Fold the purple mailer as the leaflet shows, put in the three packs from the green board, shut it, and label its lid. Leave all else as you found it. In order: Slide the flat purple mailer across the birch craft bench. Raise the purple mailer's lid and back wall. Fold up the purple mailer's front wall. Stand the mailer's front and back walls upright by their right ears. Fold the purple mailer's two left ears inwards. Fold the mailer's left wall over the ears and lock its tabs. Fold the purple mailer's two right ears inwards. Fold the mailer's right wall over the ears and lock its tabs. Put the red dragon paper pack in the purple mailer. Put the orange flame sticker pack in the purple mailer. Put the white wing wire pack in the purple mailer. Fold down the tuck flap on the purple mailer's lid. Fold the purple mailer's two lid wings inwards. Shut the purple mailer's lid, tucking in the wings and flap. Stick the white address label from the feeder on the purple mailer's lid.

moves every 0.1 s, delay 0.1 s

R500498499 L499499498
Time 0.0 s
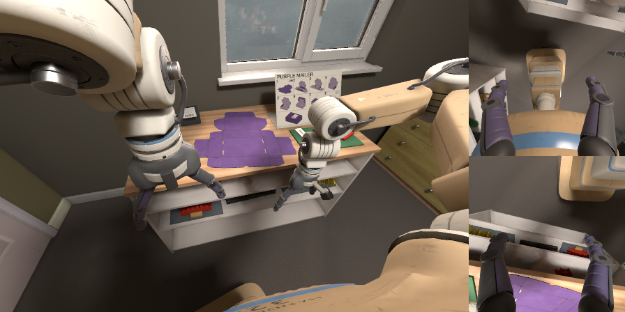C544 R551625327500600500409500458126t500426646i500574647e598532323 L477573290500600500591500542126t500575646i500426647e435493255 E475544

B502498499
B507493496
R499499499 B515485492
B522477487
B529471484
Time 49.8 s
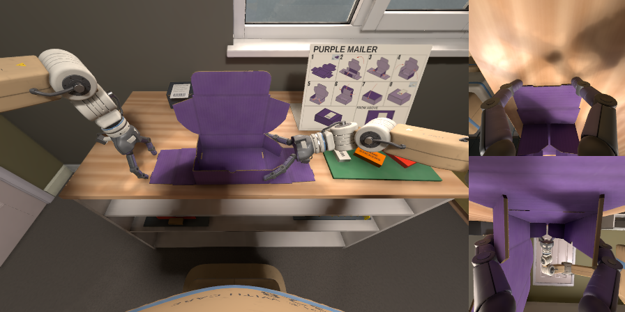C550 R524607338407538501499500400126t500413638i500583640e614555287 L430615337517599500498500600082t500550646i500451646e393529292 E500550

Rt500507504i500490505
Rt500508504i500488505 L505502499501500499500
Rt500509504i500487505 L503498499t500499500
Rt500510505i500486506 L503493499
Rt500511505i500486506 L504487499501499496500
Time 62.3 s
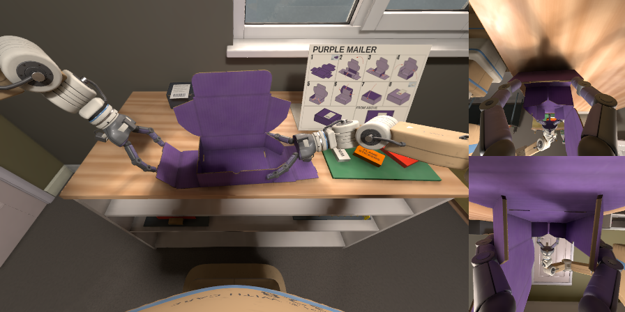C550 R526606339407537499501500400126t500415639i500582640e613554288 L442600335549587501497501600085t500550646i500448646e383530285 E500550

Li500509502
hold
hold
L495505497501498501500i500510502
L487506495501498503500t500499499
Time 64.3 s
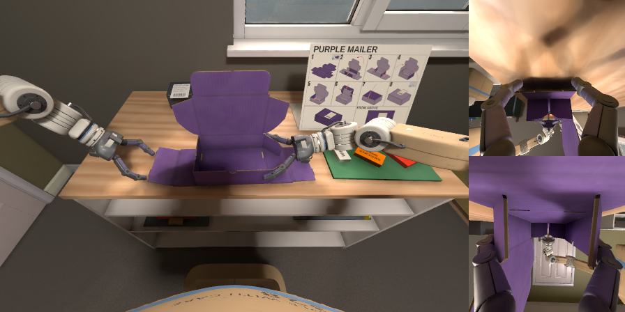C550 R524607338407538501499500400126t500414639i500581641e614555287 L429614335560580502496501600082t500550646i500451647e378538280 E500550

Rt500510505i500487506 L510504499501500493500
Ri500488506 L512500499
Rt500512506i500484507 L511495499501500498500
Rt500511505i500485507 L508489499501500497500
Rt500508504i500488505 L507484499500500495500
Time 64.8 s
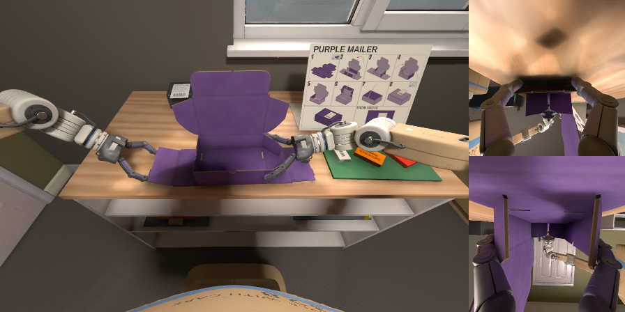C550 R524607338407538501499500400126t500414639i500583641e614555287 L434614335568573503496500600083t500550646i500450646e377543279 E500550

Rt500506503i500491504 L508482499500500494500
Ri500492504 L511483499500500494500
Rt500507504i500490505 L512485499501500494500
Rt500510505i500486506 L508490499
L504495499t500500501
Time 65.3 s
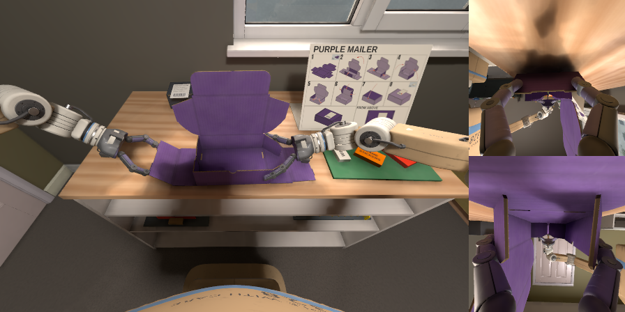C550 R524607338407538501499500400126t500414639i500584640e614555287 L438607335574567503496500600083t500550646i500450646e376542278 E500550

Rt500508504i500488505
Rt500507503i500491504
Lt500496500i500505500
Rt500508504i500489505 L504503499500500501500t500489500i500512500
Rt500513506i500481508 L507508499500500502500i500512500
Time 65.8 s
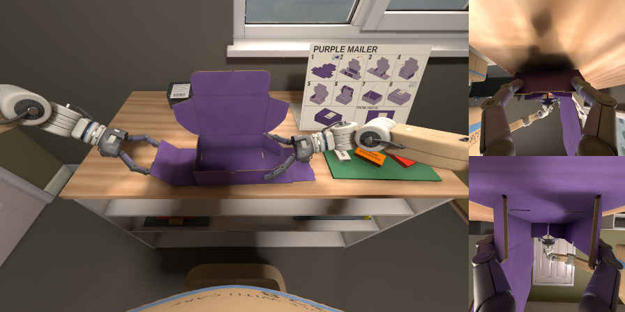C550 R524607338407538501499500400126t500414639i500583640e614555287 L439606335575566503496499600079t500548646i500453646e376542278 E500550

Rt500515507i500477509 L509510500500500503500t500492499i500505500
L509510500500500504500t500500499i500503500
Ri500479508 L510508500500500505500t500498500i500512499
Rt500513506i500482507 L511506499500500506500t500492499i500520497
Rt500512506i500484507 L511500499500500507500t500485498i500525494
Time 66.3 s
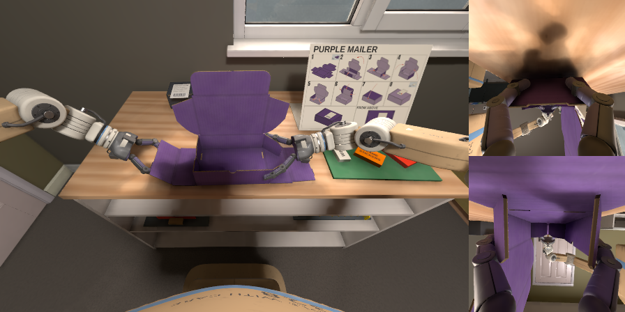C550 R524607338407538501499500400126t500414639i500582641e614555287 L444612336570571503496500600055t500539646i500467646e379544280 E500550

Rt500511505i500485506 L511494499500501508500i500512497
Ri500486506 L510490499500500508500t500495500i500499501
Rt500509504i500489505 L509490499500500507500t500502501i500490503
Ri500487506 L506492499500500504500t500505501i500489503
Rt500511505i500484507 Lt500506501i500490502
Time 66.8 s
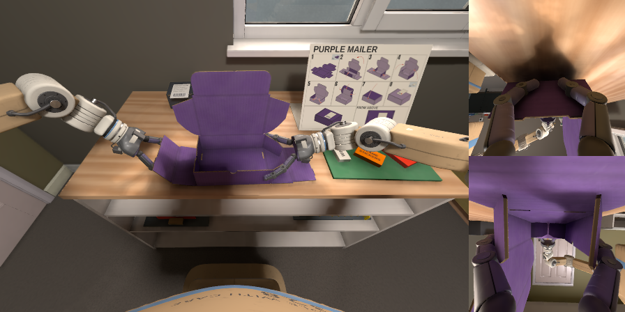C550 R525607338407538501499500400126t500414639i500583640e614555287 L448609336561579503496499600033t500527645i500478644e382540284 E500550

Rt500514507i500480508 Lt500506501i500492501
Rt500515507i500478508 Li500493501
Ri500479508 Lt500504501
Rt500513506i500481507 L502500497506500498500i500495501
Rt500512506i500483507 L502502496513500495500t500505501i500494501
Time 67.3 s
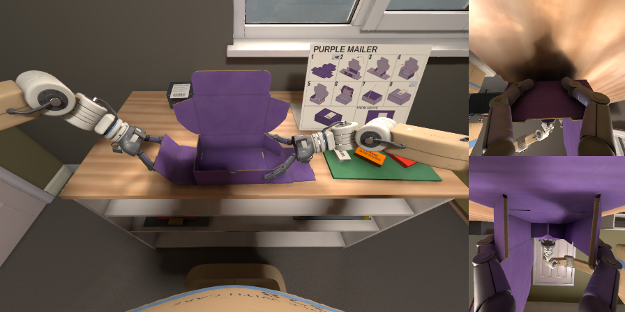C550 R525607338407538501499500400126t500414639i500582641e614555287 L448609336560580503496500600046t500533646i500470646e382540284 E500550

Ri500484507 L501503496517499493500t500505500i500493500
Ri500485506 L502503497518498492500t500504500i500495500
Rt500511505i500487506 L504502499517496492500t500504500
Rt500509505i500490505 L505501500516494492500
Rt500509504i500491504 L507497501516494494500
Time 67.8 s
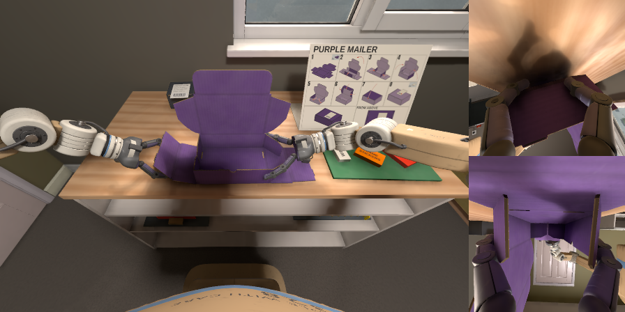C550 R525607338407538502498500400126t500413638i500582641e614555287 L449611336568568528490471595059t500538646i500462646e372547272 E500550

Rt500510505i500489505 L508492502515496497500t500502500
Rt500509504i500491504 L509488504514499500500e498500497
Rt500512506i500488505 L510486505514501503500
Rt500513506i500486506 L510485505516503505500
Rt500516507i500482507 L510486504516504505500
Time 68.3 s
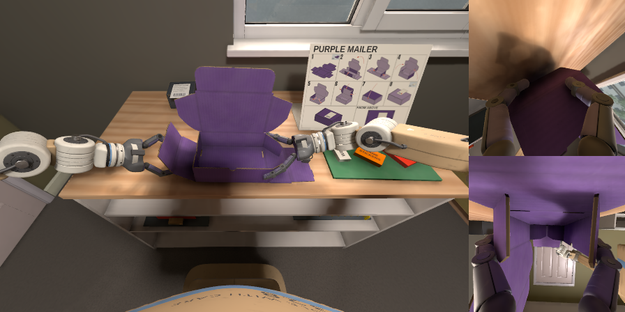C550 R525606338407537502498500400126t500413638i500582641e614555287 L453606338568556547486447584061t500539646i500462646e369549266 E500550

Ri500481507 L506491502511503504500
hold
Rt500515507i500480507 Lt500500501
L501499499
Rt500517507i500480507 L501498500501501500500
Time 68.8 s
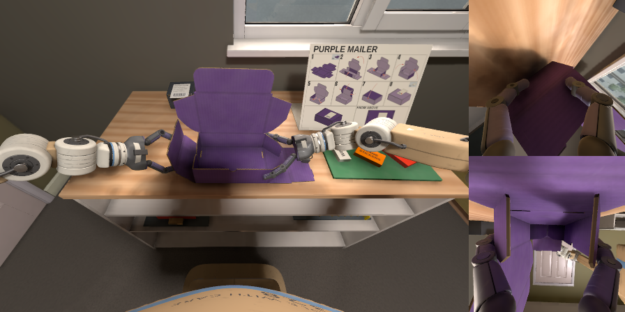C550 R524606338407538502498500400126t500414639i500581641e614555287 L455603340567553552491436576060t500539646i500462646e369549266 E500550

Rt500516507 L504496503506504502500
Ri500481507 L507492506511507504500
Rt500517508i500479508 L510490507514509506500t500501500
L514489508515510507500
L518490506514510509500
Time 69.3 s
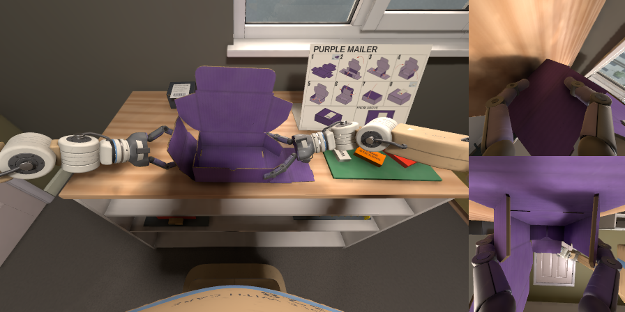C550 R525606339407538502498500400126t500414639i500581641e614555287 L458600343569549554502425566059t500538646i500462646e370550268 E500550

Ri500481507 L520490504512509512500t500500499i500501500
Rt500516507i500483506 L519492503510507514500t500496499i500506499
Rt500515507i500484506 L518494501508506516500t500492499i500513498
L516496501506506518500t500503501i500501500
Rt500514507 L516497499505505520500t500502502i500499501
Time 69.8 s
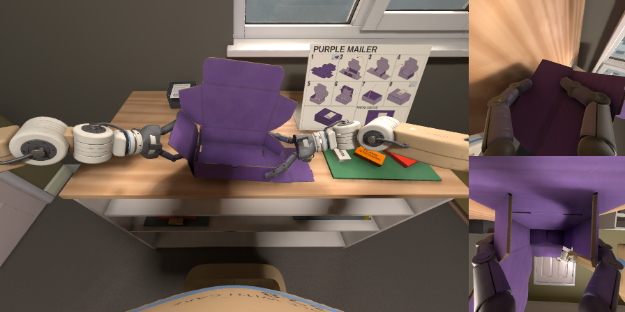C550 R526605339407538502497500400126t500414639i500583640e615555287 L465597346563554555527417549045t500531645i500470645e374548275 E500550

Rt500505503i500493504 L519500498504505521500t500503501
Rt500499499i500499501 L521501497504506522500t500501501
Rt500500499i500498502 L522504497504506524500t500501501e536478534
Rt500502501 L515502500504504524500e539475532
Ri500497502 L516501497504505522500t500509503e540476529
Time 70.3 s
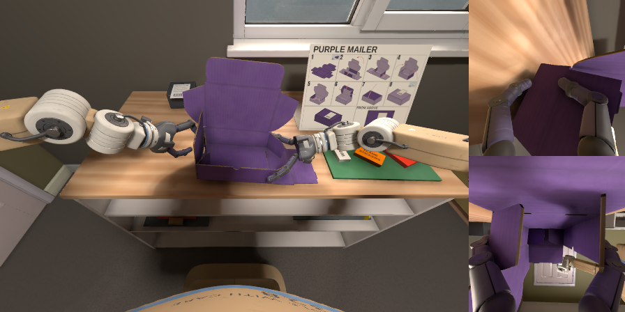C550 R526607338407538502498499400126t500409635i500591636e614555287 L469598346547568557555428541043t500526644i500466647e384541285 E500550

Rt500505504i500491505 L515502496503505521500t500513503
L515500497503506520500t500518504
L515501497503506520500t500518504i500503500
L515502497503506519500t500521504
L515503496503507519500t500525505i500503500
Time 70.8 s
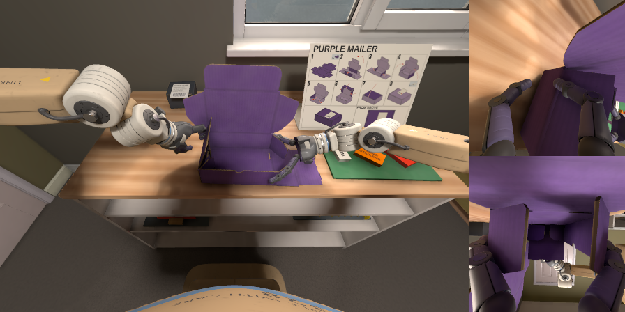C550 R527607338407537501498499400126t500407634i500593634e615555286 L471599347524577559580450534034t500518643i500467647e401530296 E500550

L514504496503508518500t500529505
L513507496502509518500t500532505
L513511496502509518500t500535505
L513515495502509518500t500523506i500505500e543496505
L511520495502510517500t500513506e540496503
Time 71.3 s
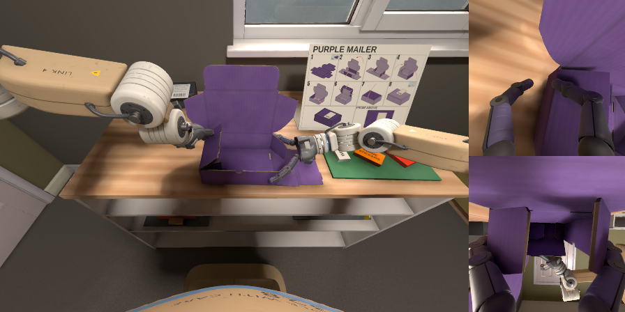C550 R527607339407537502498499400126t500406633i500593634e614555287 L472599349505576564594475522030t500516641i500470647e419524301 E500550

R499499500500500500500 L499500500499499498500t500518507i500502500e495504500
Lt500524508e483509500
Lt500525507
Lt500521504
Lt500522504
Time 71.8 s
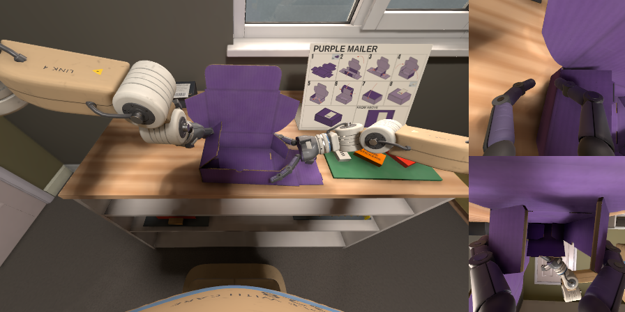C550 R528607338407537502497499400126t500407634i500592634e615555286 L472598349504576565595476522032t500522645i500473647e421522301 E500550

Lt500522503
Lt500523503
L504502498t500523503
Lt500523503
Lt500524503
hold
Lt500523502
hold
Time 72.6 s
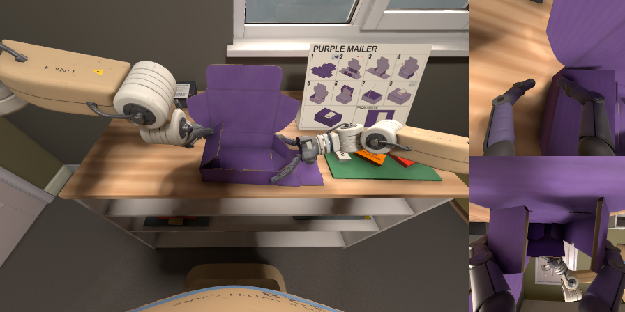C550 R528607338407537503496499400126t500407634i500592634e616555286 L471598349504576565595477522037t500526646i500473647e421522301 E500550

hold
hold
hold
hold
hold
hold
Lt500521502
hold
hold
hold
hold
hold
hold
hold
Lt500520502
hold
hold
hold
Lt500520502
hold
hold
hold
hold
hold
hold
hold
hold
hold
hold
hold
Lt500519502
hold
hold
hold
Lt500519503
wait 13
Lt500518503
hold
hold
hold
hold
hold
hold
hold
hold
hold
hold
hold
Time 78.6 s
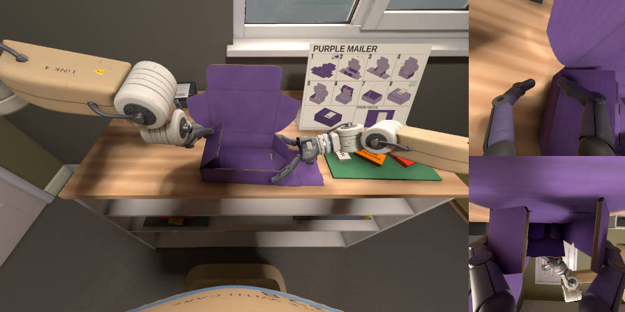C550 R528607338407537503496499400126t500407634i500592634e616555286 L471598349504576565595477522037t500526645i500473647e421522301 E500550

hold
hold
hold
hold
hold
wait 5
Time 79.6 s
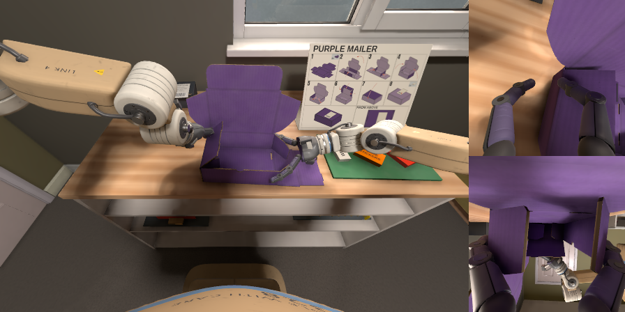C550 R528607338407537503496499400126t500407634i500592634e616555286 L471598349504576565595477522037t500526645i500473647e421522301 E500550

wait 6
Rt500506504i500489506
hold
hold
hold
hold
Rt500507505i500492506
hold
hold
hold
L505501497497499492500t500521503i500498500
L505500496495497485500t500525502i500495500
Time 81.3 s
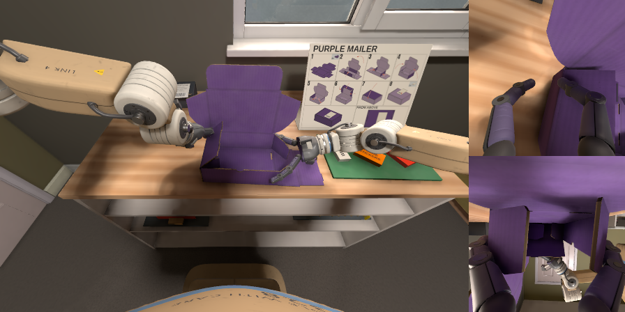C550 R528607338407537503497499400126t500407634i500593634e615555286 L471598349504576565595477522037t500526645i500473647e421522301 E500550

Rt500507504i500488506 L505499496494496482500t500527502i500495500
L505499496494496482500t500526501
Ri500489506 L503500497494496482500t500519500
Ri500495503 L500499497494496482500t500504499
L500498497494496482500t500497500
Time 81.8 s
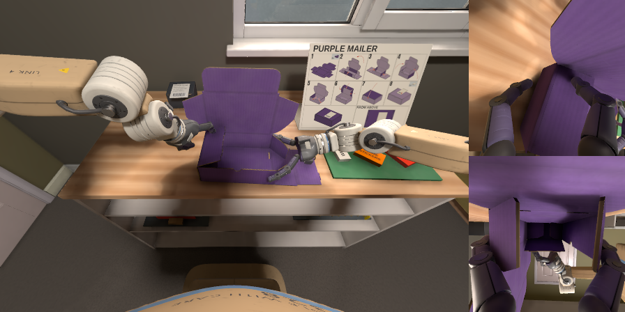C550 R527607338407537502497499400126t500410636i500587637e615555286 L473598348522578558582453533067t500552647i500468647e407527298 E500550

L500498497494495482500t500499499i500492500
L501498498495496482500t500498499
L502498498497499482500t500497499
L504497499501503486500t500495500
Rt500503502 L506496500504507490500t500494500i500499500
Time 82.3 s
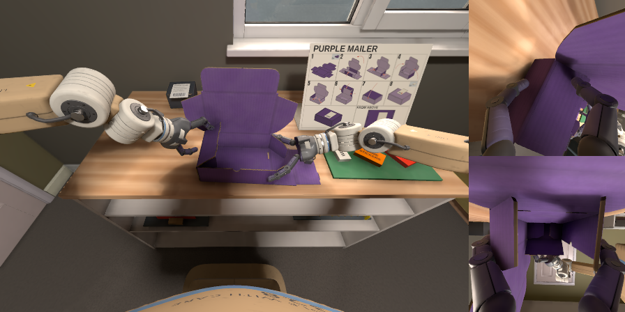C550 R527607338407537502498499400126t500411636i500587638e615555286 L475597347543573553560433543072t500549646i500461647e393536292 E500550

L507497500506509494500t500494500
Ri500497502 L506497501508510497500t500495500
L506497501508510498500t500496500
L507497501507509497500t500497500i500507499
L505497500505506498500t500495500i500512499
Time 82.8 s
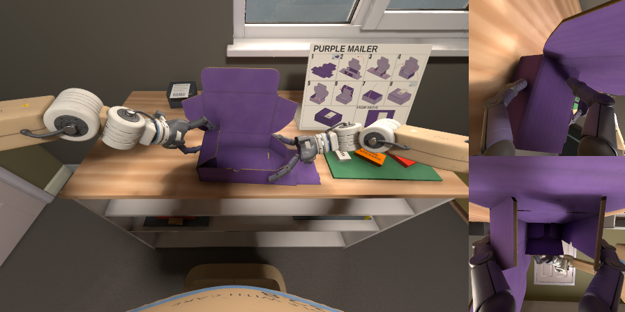C550 R527607338407537502498499400126t500411636i500587638e615555286 L478596348558562553558423526067t500541646i500457647e387542288 E500550

hold
Lt500497500
hold
L503498498499500498500
L500497499498498496500
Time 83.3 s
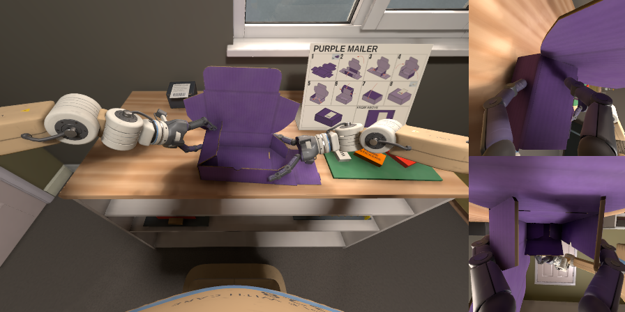C550 R528607338407537503497499400126t500411636i500587638e615555286 L479595348562559552558421520064t500538646i500458646e386543287 E500550

L497496500498496493500t500501500i500510500
L496496500497496493500t500502500i500508500
L496497499497496494500i500506500
Rt500504503i500498501 L496497500497496494500t500500501i500504500
L496498500497496494500i500503500
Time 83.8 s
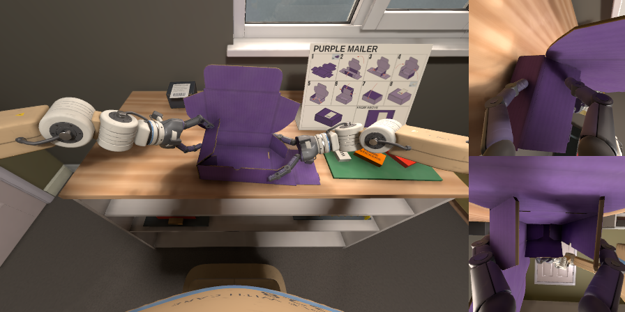C550 R527607338407537502497499400126t500411636i500587638e615555286 L477594348564556553551418526062t500539646i500460647e383545285 E500550

L497499499i500502500
hold
Ri500496503 Lt500501499i500501500
hold
hold
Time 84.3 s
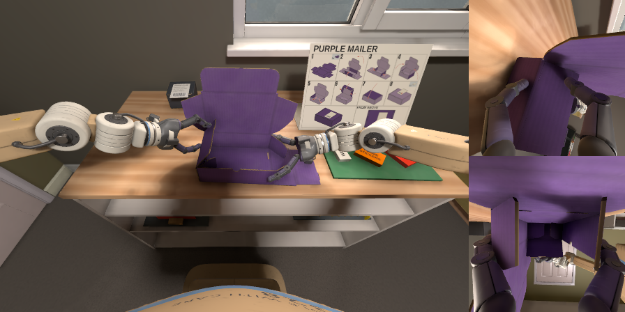C550 R527607338407537502498499400126t500412637i500588637e615555286 L476594348565554554545416530061t500539647i500461647e382546284 E500550

L498498498500498498500
Rt500504502i500494503 L496499497499497496500
L494499497499497495500
L494499497499497496500
Rt500503502 L495499497500497496500t500501500i500499500
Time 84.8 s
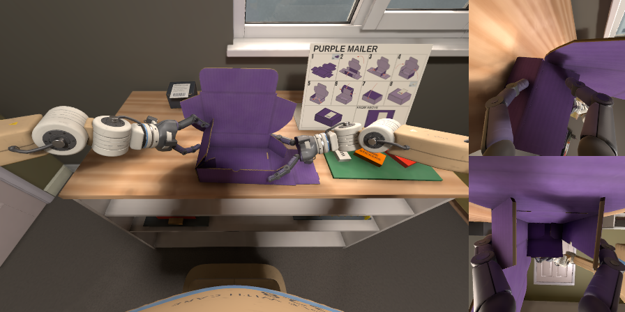C550 R527607338407537502498499400126t500413638i500587638e615555286 L474594348565552555541415532062t500539646i500461647e380547282 E500550

L495499497500497496500
hold
hold
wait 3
R501499498
hold
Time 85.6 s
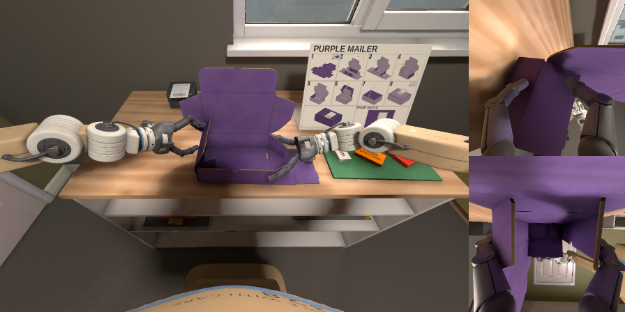C550 R527607338407537502498499400126t500414638i500586638e615555286 L473594347566549558535413534063t500540646i500461647e378549279 E500550

hold
hold
Rt500501501i500498501
Rt500501500i500501500
Rt500498498i500502498
Rt500497497i500503497
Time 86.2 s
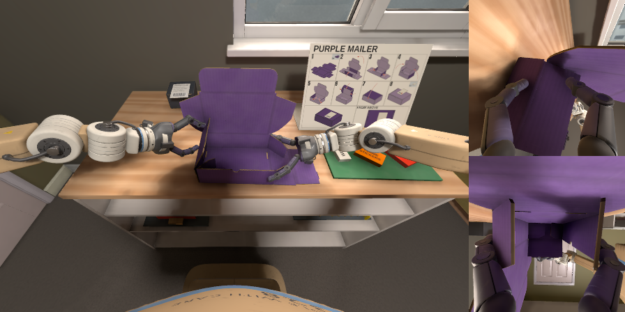C550 R527607338407537502498499400126t500413638i500587638e615555286 L473594347566549558535413534063t500540646i500461647e378549279 E500550

Rt500497498
Ri500502499
hold
Ri500501500
Lt500501501
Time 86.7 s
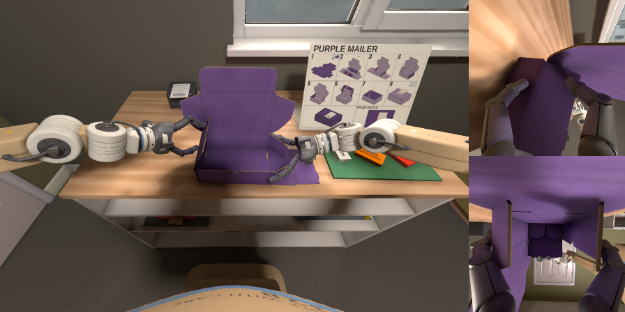C550 R527607338407537501498499400126t500410635i500590635e615555286 L473594347566549558535413534063t500540646i500461647e378549279 E500550

hold
hold
Ri500499501
hold
hold
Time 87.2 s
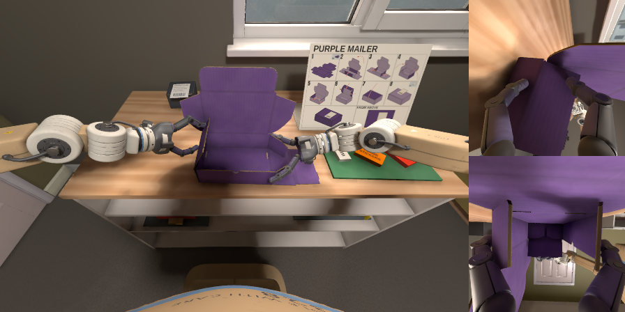C550 R527607338407537501498499400126t500410635i500591635e615555286 L473594347566549558535413534064t500541647i500461647e378549279 E500550

Lt500500499
L501499499500500501500t500502499i500498500
L505499498500502507500
Ri500499501 L509498498499504513500e517481519
L511498498499504517500
L510500498500503517500
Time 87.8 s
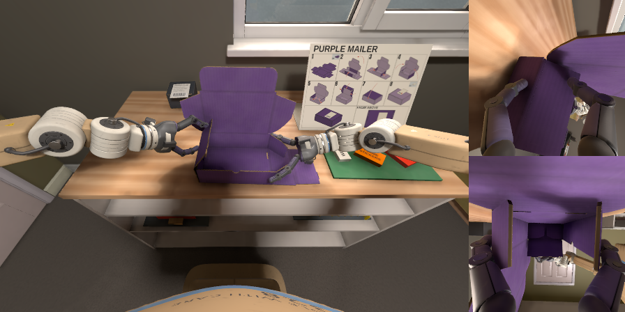C550 R527607338407537501498499400126t500410635i500590636e615555286 L474594347563553556541415534067t500543646i500459647e381545283 E500550

L508501498500502517500
Ri500498500 L507502499500501518500
L507503499499500518500
L506503498498499517500t500499501
L505503497496497517500
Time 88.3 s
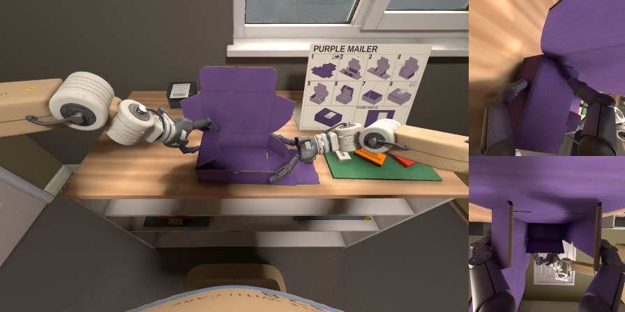C550 R527607338407537501498499400126t500410635i500589636e615555286 L478596347544572553568434532068t500543646i500459647e395535294 E500550

L504504496495495516500
L504505496495493516500
Ri500500501 L504504497495493514500t500498500
L502502497497496509500
L500500498
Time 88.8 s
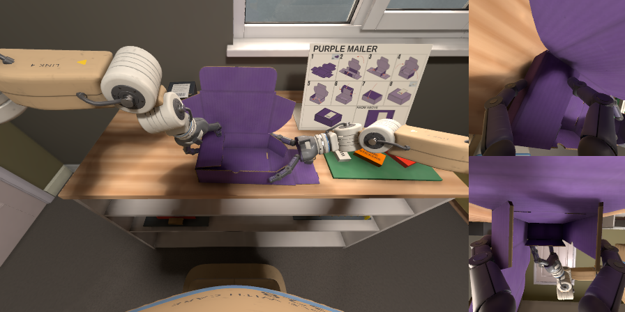C550 R527607338407537501498499400126t500410635i500589636e615555286 L480599345518585550580458543068t500543647i500458647e417526300 E500550

hold
Ri500499500 Lt500498499
Li500501500
L499502499501500505500t500495500i500505500
L498505498503500513500t500494500i500501500e531489501
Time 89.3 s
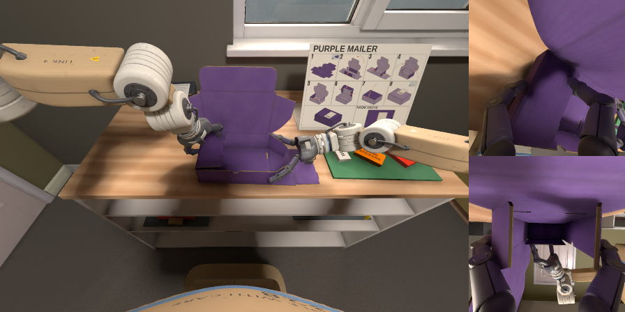C550 R527607338407537501498499400126t500410635i500590636e615555286 L480599345515586549581461544068t500542646i500458647e419525301 E500550

Ri500501500 L498507498504501517500t500488500i500499500e542483499
L500507499505502518500t500488500e548484496
L500507500506503517500t500495500i500502500e543491495
Ri500499500 L499507500507505515500t500491498i500520497e538495494
L498507500508507515500t500496498i500515498e532499494
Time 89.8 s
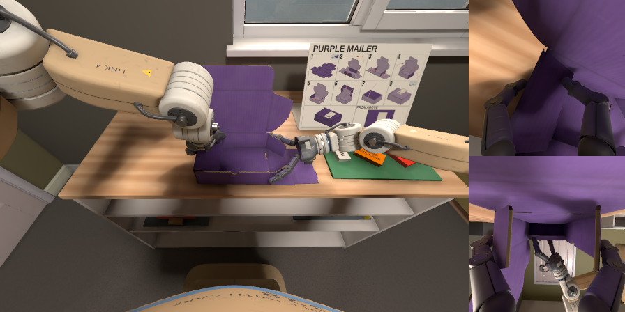C550 R527607338407537501498499400126t500410635i500591635e614555286 L479603345493583556590481539057t500533646i500459647e439519300 E500550

L497508501508509514500t500496499i500511499
Ri500499501 L497509502507511512500t500494499i500508499
L497511502504512509500t500492499i500508499
L496510501501512505500t500492499i500509499
L496508501499512501500t500493499i500511498
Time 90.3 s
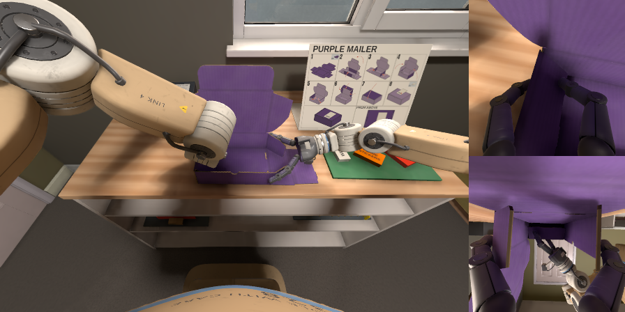C550 R527607338407537502498499400126t500410635i500591635e614555286 L478607347485573567597498524039t500527645i500471646e449520298 E500550

Ri500498501 L496507501498511499500t500493499i500513498
L497507501497510499500t500493499i500513497
L497507501497509499500t500492499i500514497
L497506501497508499500t500492498i500515496
L497505500498506499500t500492498i500516495
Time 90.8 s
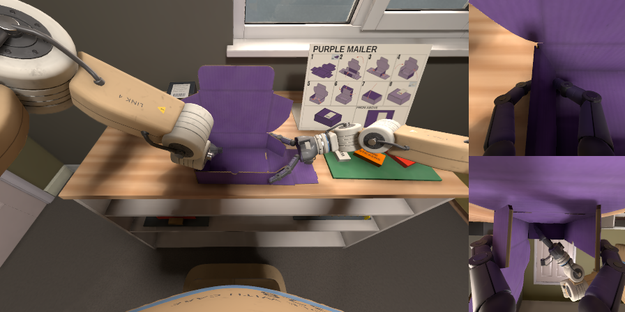C550 R527607338407537501498499400126t500410635i500590636e615555286 L476612348498574567600501503021t500517644i500479645e440521300 E500550

Rt500501501 Lt500491497i500517495
L497504499499501500500t500490497i500518495
L497504499t500489496i500519494
L496504499e493507502
Rt500501500 Lt500487495i500520492e491511503
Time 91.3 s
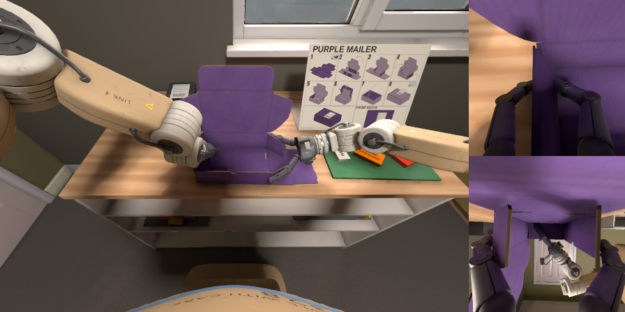C550 R527607338407537502498499400126t500410636i500590636e614555287 L476612349502575566600500497020t500517644i500481645e436520301 E500550

L497505499t500486495i500521492
R499498499
Lt500484494i500523491
hold
Lt500483493i500525489
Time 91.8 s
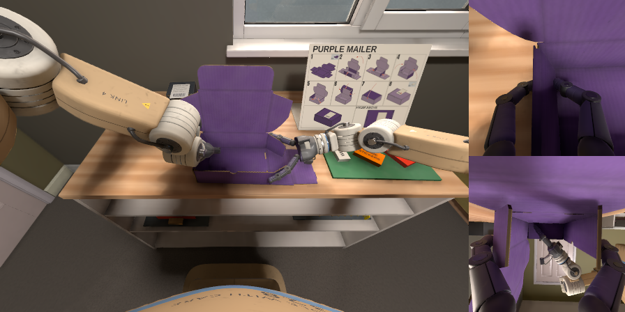C550 R527607338407537502498499400126t500410635i500590636e614555287 L475612349502575566600500497019t500517644i500481644e434522301 E500550

Lt500482493i500526489
Lt500481492i500527488
Li500528487
Lt500480491i500530486
L497505498
Rt500499500i500500501 L496505498498500500500t500479490i500532484
L495506498t500478490
L494506498497500501500t500477489i500533483
L494506497i500535481
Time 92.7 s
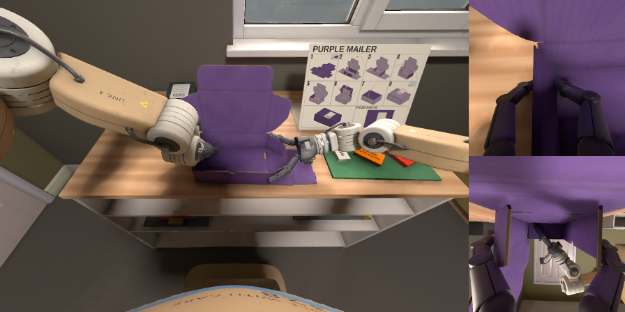C550 R527607338407537501498499400126t500410635i500590636e614555287 L475612349502575566600500497018t500517644i500482644e433522301 E500550

hold
Ri500500499 L496506498
hold
hold
hold
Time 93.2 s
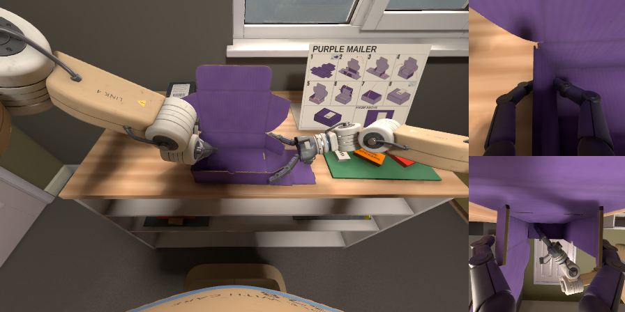C550 R527607338407537502498499400126t500409635i500590636e614555287 L474612349502576565600500497018t500517643i500482644e433522301 E500550

hold
L497506498t500474486i500539476
L496506497t500473485i500540475
L495506497i500541475
L496505497t500475487i500538477
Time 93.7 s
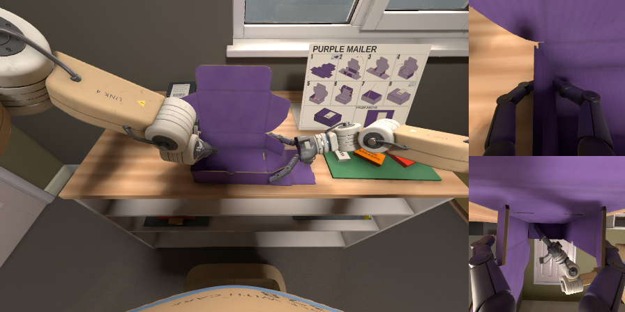C550 R527607338407537501498499400126t500409635i500590635e614555287 L473612349502576565600500497013t500514642i500484643e432522301 E500550

L498504496t500478489i500536478
Rt500501500i500499501 Lt500478489i500533480
hold
hold
Ri500498501
hold
